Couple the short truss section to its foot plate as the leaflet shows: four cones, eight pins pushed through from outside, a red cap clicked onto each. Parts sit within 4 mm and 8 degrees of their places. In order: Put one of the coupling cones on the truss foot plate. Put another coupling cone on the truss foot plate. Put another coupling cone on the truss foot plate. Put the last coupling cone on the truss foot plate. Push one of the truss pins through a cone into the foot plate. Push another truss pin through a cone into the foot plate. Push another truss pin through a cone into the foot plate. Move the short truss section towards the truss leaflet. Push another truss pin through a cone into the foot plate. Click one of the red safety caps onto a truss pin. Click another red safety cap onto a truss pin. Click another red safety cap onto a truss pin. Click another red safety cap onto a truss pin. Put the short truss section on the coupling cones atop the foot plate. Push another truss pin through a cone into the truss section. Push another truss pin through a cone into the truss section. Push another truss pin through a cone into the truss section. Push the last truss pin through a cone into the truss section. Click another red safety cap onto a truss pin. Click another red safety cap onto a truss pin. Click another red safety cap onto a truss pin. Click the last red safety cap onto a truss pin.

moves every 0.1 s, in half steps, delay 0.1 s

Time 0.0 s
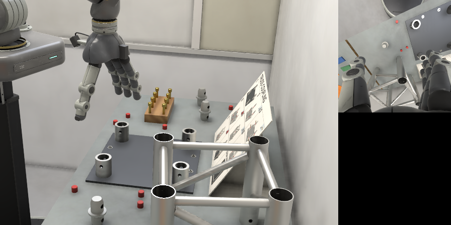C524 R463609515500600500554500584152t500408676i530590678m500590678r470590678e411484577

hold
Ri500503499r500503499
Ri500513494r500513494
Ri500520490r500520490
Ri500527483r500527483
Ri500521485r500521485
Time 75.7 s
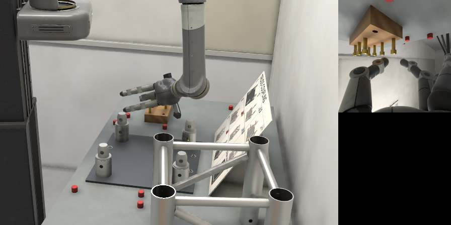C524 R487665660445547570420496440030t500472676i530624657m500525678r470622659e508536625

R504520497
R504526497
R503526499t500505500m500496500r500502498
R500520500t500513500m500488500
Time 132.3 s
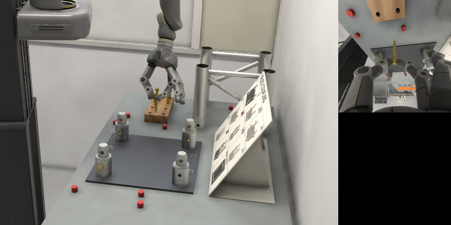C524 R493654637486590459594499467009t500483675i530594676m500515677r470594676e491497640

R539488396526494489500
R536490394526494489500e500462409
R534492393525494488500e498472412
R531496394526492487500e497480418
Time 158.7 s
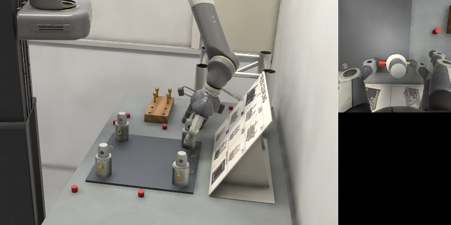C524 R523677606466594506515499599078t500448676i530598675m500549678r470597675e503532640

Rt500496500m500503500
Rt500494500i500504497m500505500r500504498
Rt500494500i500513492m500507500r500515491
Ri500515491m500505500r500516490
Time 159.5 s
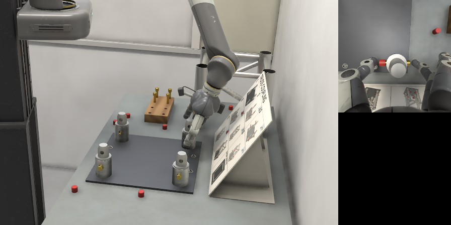C524 R523677606466594506515499599094t500440676i530618663m500558678r470618662e503532640

Ri500503497r500503498
Ri500504496
Ri500503497
R501494498i500503497
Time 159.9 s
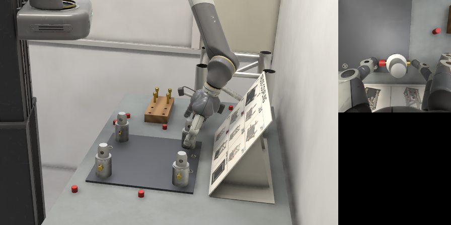C524 R523677606466594506515499599094t500440676i530621661m500558678r470625657e503532640

R505482498
R512468500t500506500i500505496m500493500
R518452501t500512500m500488500
R516444500504496497500t500511500m500488500
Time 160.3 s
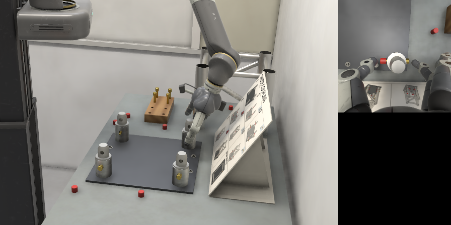C524 R524673606467594506515499599092t500441676i530620661m500557678r470625657e502530640

R503450499509490496500t500510500m500488500
R486458497516484493500t500511500m500488500
R475466495520478488500t500511500m500488500
R469472494521476487500t500512500m500488500
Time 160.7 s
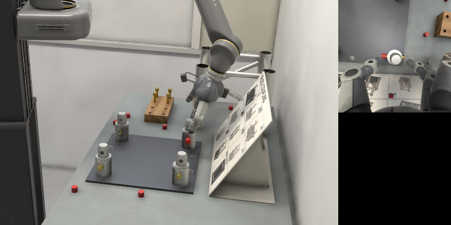C524 R525662606470595510508492599064t500454676i530623659m500541678r470625657e501519639

R466474495521474487500t500512500m500489500
R468474496524474486500t500511500m500495500
R469476499524474486500t500505500m500496500
R470480501522474485500
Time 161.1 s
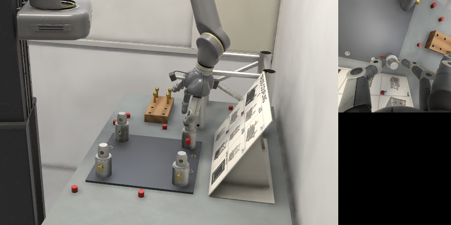C524 R518656605477595521486475596038t500467676i530623659m500528678r470625657e499507631

R472482505520476484500t500506498i500500499m500489497r500498501
R474484511521476482500t500502499i500502498m500498499r500500499
R474488513520474481500t500507498i500500499m500492497r500498502
R475492516520474481500t500500501i500505496m500504502r500502498
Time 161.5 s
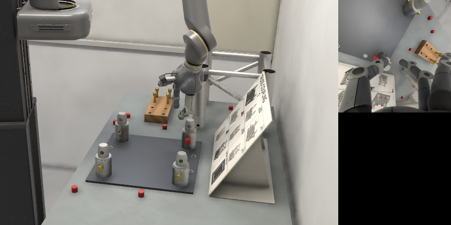C524 R512652607484593533464464586027t500472675i530621661m500522676r470623658e498500621

R477496521521476479500
R478500524519476478500i500505496
R479502525519476478500i500504496
R482502529520476477500i500502498r500503497
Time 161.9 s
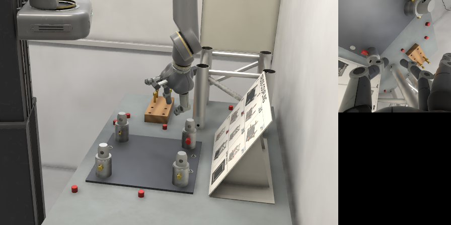C524 R507651611491590544443460571030t500472676i530623659m500525678r470620661e498497613

R481504531518476476500r500503497
R482504529518478476500r500503497e508514477
R481504531518478476500r500503497e511520476
R483510532518476476500r500503497
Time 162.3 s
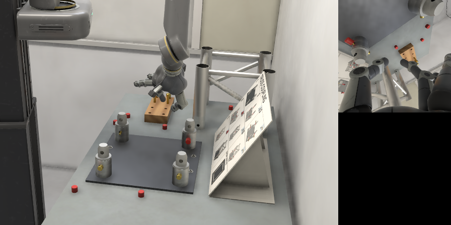C524 R503652618498584555424463554030t500472676i530625657m500525678r470618663e500499606

R485518535518478476500r500503497
R491530541518478476500r500504496
R496544545516480475500
R499556552515480472500r500506495
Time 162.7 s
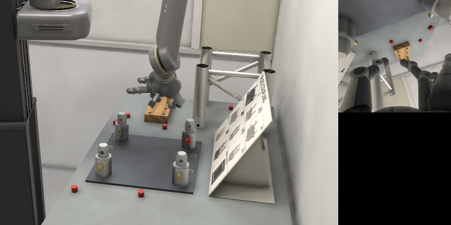C524 R500655625502577564412471537030t500472676i530625657m500525678r470616665e504507601

R502566554515482469500
R503570552513484473500
R504568543510488478500r500505496
R502558529506492485500r500505496
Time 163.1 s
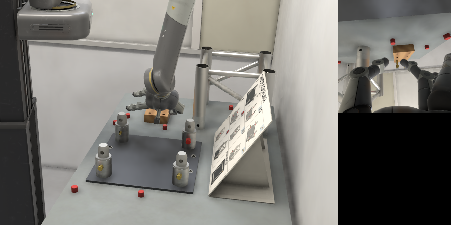C524 R501670638507567574402490518030t500472676i530625657m500526678r470618663e509526599

R500540512r500505496
R499524502r500504496
R499510497500500500500
hold
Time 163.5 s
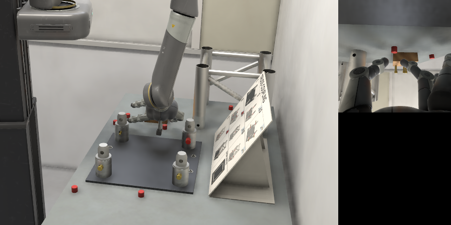C524 R501679642509564576401496514030t500472676i530625657m500526678r470623659e511538599

hold
R500500500
hold
hold
R500510500
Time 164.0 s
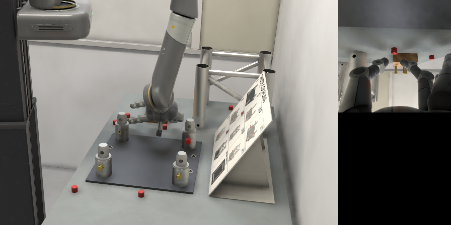C524 R501680642509564576401496514030t500472676i530625657m500526678r470624657e511538599

R500522500
R500526500
R500524500t500504500m500495500
R500518500t500505500
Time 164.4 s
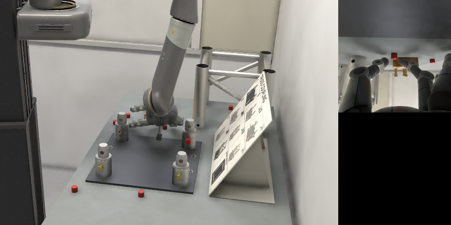C524 R501684642508564576401496514030t500472676i530625657m500525678r470624657e511542598

R500514500t500505500m500494500
R500508500t500505500m500494500
Rt500505500
Rt500502500m500499500
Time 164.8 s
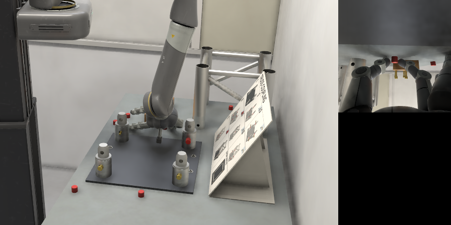C524 R501686642509564576401497514018t500477676i530625656m500518678r470624657e511545598

Rt500504499i500497502m500495498r500499501
Rt500507497i500493506m500490496r500494505
R497504501t500509497i500493506m500487495r500493506
R497498501i500493506m500490496r500492506
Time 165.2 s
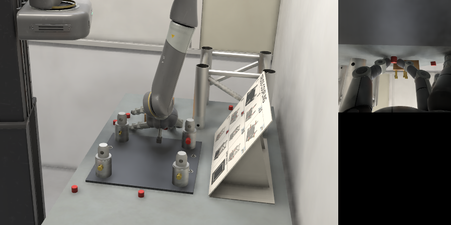C524 R501686642509564576401497514014t500478676i530624657m500515677r470621660e511545598

R497492501i500492506r500492506
R499492502i500492506r500492506
Ri500492506r500492505
Rt500505498i500492505m500494498r500492505
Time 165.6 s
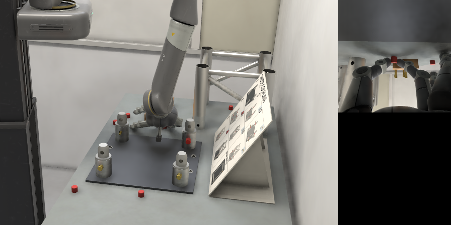C524 R501685642508564576401496514013t500479676i530617663m500515677r470613666e511543598

Rt500506498i500492505m500493498r500492505
R503498499t500507498i500492505m500491497r500492505
R503490499i500492505m500489496r500492504
R500478500i500492505r500493503e500480509
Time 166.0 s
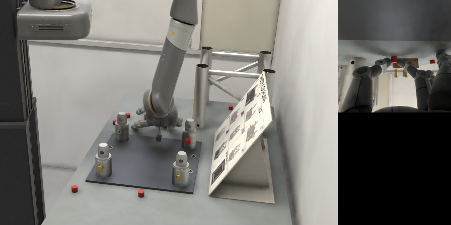C524 R501684642508564576401496514013t500479676i530609668m500516678r470602673e511543598

R496466495495500504500t500506498i500492505m500491497r500495502
R492458489490498510500t500504499i500493504m500495498r500498501
R487456482482494515500t500503499i500497502r500503499
R480460473477494521500t500504499i500501500m500494498r500505498
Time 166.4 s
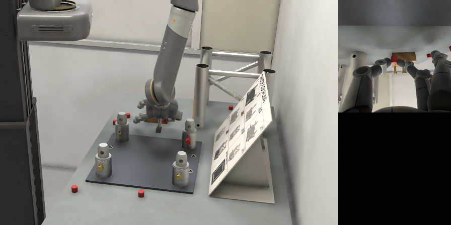C524 R500678641506567574401493514013t500479676i530601673m500516678r470596675e510534602

R478462474473494524500t500505498i500501500m500492497r500503499
R476462473471494523500t500506498i500497501m500491497r500499500
R474460472470494522500i500497501m500490496r500496502
R471458470469494519500t500507498i500497501m500489496r500496502
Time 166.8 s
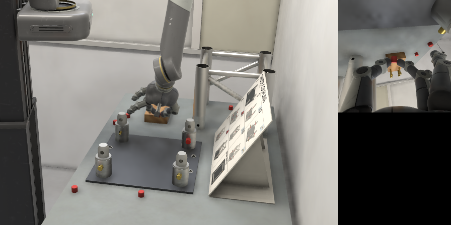C524 R494668634489581557403478513013t500479676i530599675m500516678r470599674e506517615

R469462465467494518500i500497501
R469470458466492516500r500498501
R471480450465490513500i500498501m500489496
R473490442464490512500
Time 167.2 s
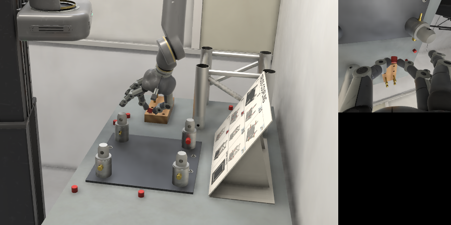C524 R488661626478590538406470515013t500479676i530596675m500515678r470596676e498505629

R474496440462490511500
R475498441463490509500
R475502443464490508500
R472508443464490508500
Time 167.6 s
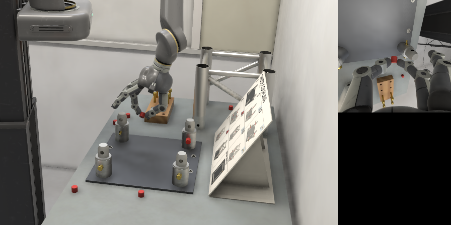C524 R482659611469595509407468517013t500479676i530595676m500515678r470595676e492504643

R472514443462490507500
R474516444460488506500
R473520446463488505500
R473522446463490505500
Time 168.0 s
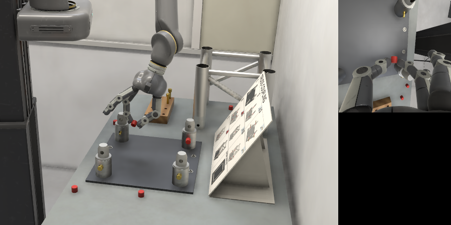C524 R476662598465592481407468518013t500479676i530595676m500515678r470595676e486513660

R472524443462488502500
R469526444462488502500
R466526445462488502500
R468526446465486501500
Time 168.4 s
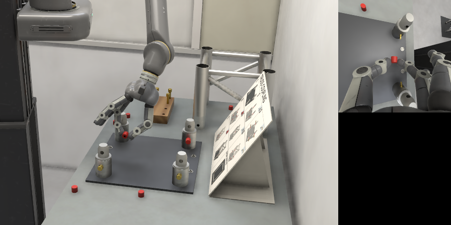C524 R469667585465582454406471519013t500479676i530595676m500515678r470595676e477531675

R466530458475490500500
R461536472487494499500
R459538480t500506498i500499500m500491497r500499500
R462534486m500492497
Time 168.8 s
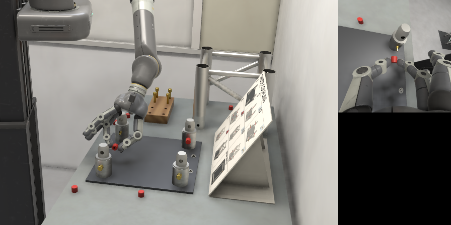C524 R461674577469573440405474518013t500479676i530595676m500515678r470595676e467550684

R475520487m500491497
R491506488t500507497m500489496
R498500492t500506498m500491497
Rt500504499i500502499m500494498r500502499
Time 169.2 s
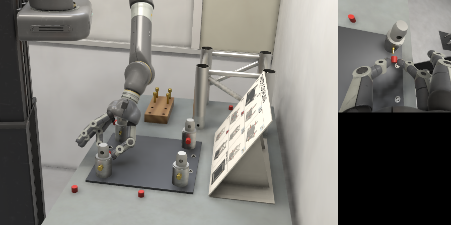C524 R457678574469573440405474517013t500479676i530594676m500516678r470594676e470554682

Rt500503499i500507497m500495498r500506497
Ri500509496r500509496
Ri500509496r500509496
Ri500506497r500506497
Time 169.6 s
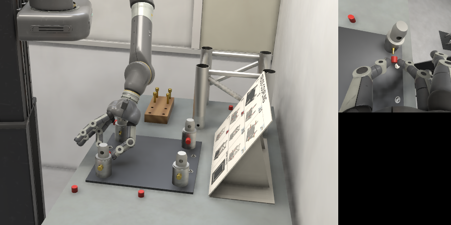C524 R457678574469573440405474517014t500479676i530601673m500516678r470601673e470554681

hold
Ri500502499r500502498
hold
R503500495498502499500
R507500492
R505500491
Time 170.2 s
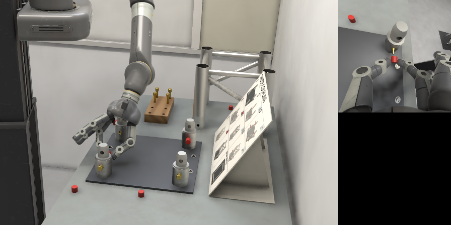C524 R457678573469573440405474518014t500479676i530606670m500516678r470606670e470554681

R500500491
R499500490
R497500489
R498500487
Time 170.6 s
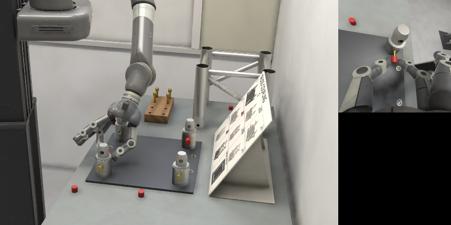C524 R458678572469573439405475519014t500479676i530606670m500516678r470606670e472555680

R498500487
hold
hold
hold
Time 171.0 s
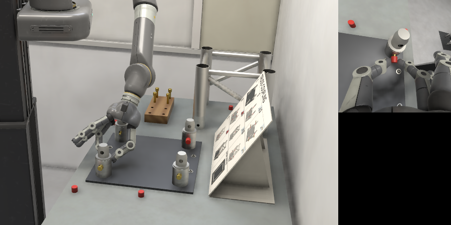C524 R457678569469573439405474518014t500479676i530606670m500516678r470606670e474555678

Rt500502499m500497499
Rt500501500m500499500
Rt500498500m500502500
Rt500497500m500503500
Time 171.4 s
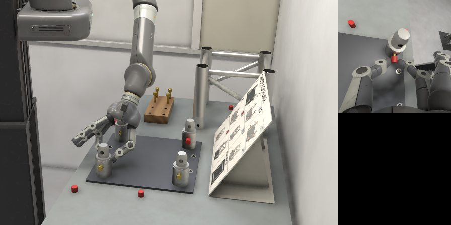C524 R457678569469573439405474518015t500478676i530606670m500517678r470606670e474555678

Rt500496500m500503500
hold
Rt500499500i500509494m500503500r500509495
Ri500513491r500513491
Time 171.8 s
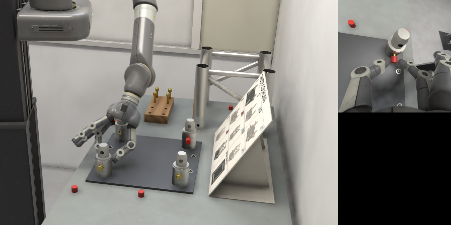C524 R457678569469573439405474518021t500475676i530606670m500520678r470606670e474555678

Ri500514490m500502500r500513490
Ri500510492r500509493
Rr500506495
Ri500502498r500504497
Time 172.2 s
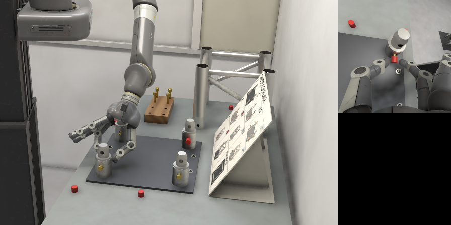C524 R457678569469573439405474519024t500475676i530622659m500522678r470622659e474555678

Ri500504496
R500500504
R500498516
R508492527i500503497
R520482534
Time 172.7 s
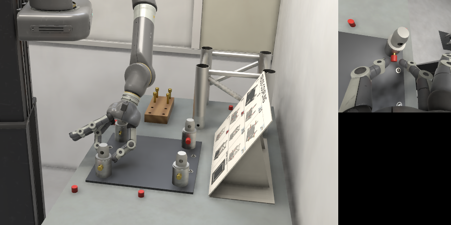C524 R457678571469573439405475519024t500475676i530621660m500522678r470625657e473554679

R532472529499504502500t500492500m500508500
R539464517500508500500t500484500m500517500
R534470500498516499500t500477500i500503497m500524500
R517484489495526497500t500473500m500526500
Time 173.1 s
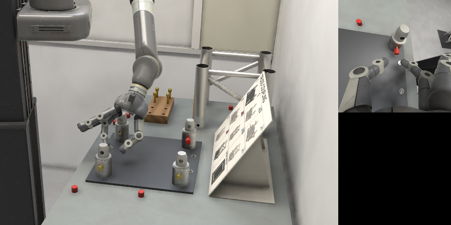C524 R463672577467573440406475521037t500469676i530620661m500529678r470625657e467550684

R507494483495532497500t500477500m500522500
R501498482495534497500i500503497
R502498480495534497500t500492499
R502498480496532495500i500503497
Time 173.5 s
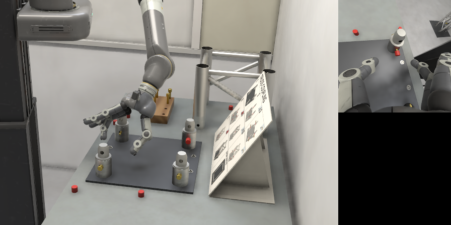C524 R466670574456572446412478543091t500442677i530619662m500557679r470625657e474551679

R501498482496534495500i500507494
R500498484496534495500i500507494
R501498482497534496500i500507493
R501498482496534498500i500503497
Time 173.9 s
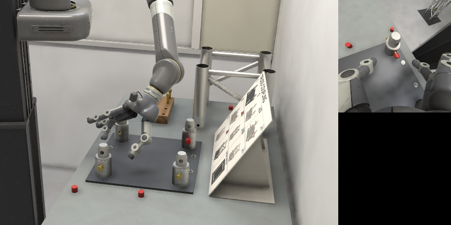C524 R466669571445572457426483565096t500439676i530622660m500559678r470625657e483552670

R501498482495532497500
R500498479496532495500
R499498481496534495500
R499496481495534497500
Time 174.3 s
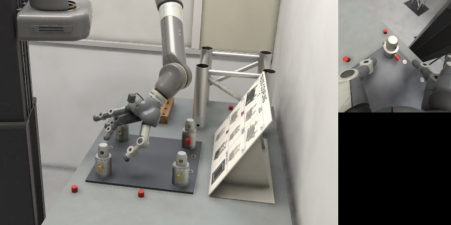C524 R465669567438572469444487582096t500439676i530625656m500559678r470625657e492552659

R501496482495534497500
R499498481496534495500
R499498481497532496500
R499498481497532496500
